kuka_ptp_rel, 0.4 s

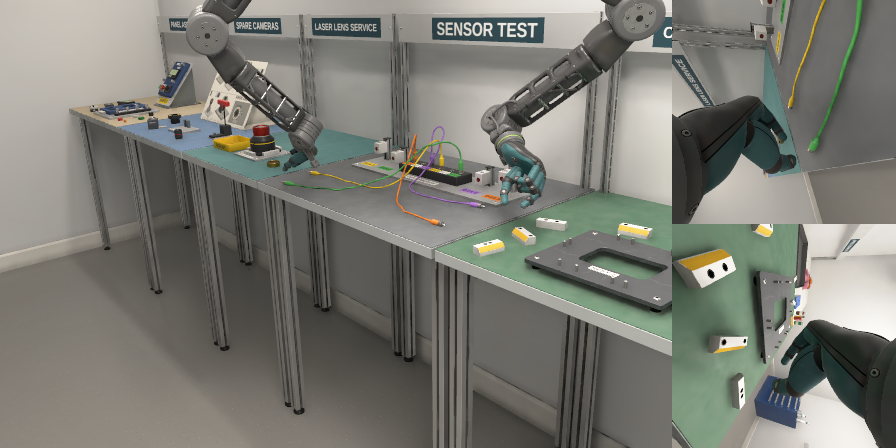R joints 32 40 -111 97 -107 92 -22, 0 -248 97, -79 17 -59, -22 -98 0, 15, tips 15 26 124, 15 68 125, 7 43 74, -10 40 66. L joints -23 46 -41 91 -54 -63 64, 262 449 61, 11 78 -62, -99 14 1, 15, tips 16 -26 124, 15 -68 125, 7 -43 74, -10 -40 66. Torso joints 674. Base. Camera -1339 -510 539, 84 43 -34, 44 -90 -6

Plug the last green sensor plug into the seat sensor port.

R: PTP_REL {A1 -0.01, A2 0.05, A3 -0.02, A4 0.04, A5 -0.02, A6 -0.01, A7 0.01}
L: PTP_REL {A1 2.54, A2 -3.92, A3 -1.24, A4 -7.48, A5 -3.65, A6 1.47, A7 2.80}
L: GRIP(14.6)
